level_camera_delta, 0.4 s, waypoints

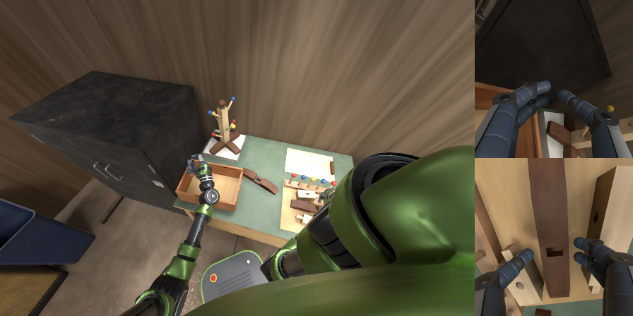R 431 817 288, -1 100 0, -29 0 -96, 56, tips 0 -37 146, 12 36 147, -12 35 147. L -233 663 484, -62 23 75, 41 -72 56, 10, tips 0 14 145, 12 -13 147, -12 -13 147. Camera 882, 0 80 60, 100 0 0

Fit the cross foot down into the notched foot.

R500518500500500500499t500500500i500500500m500500500 L500500500500500500501t500500500i500500499m500500499
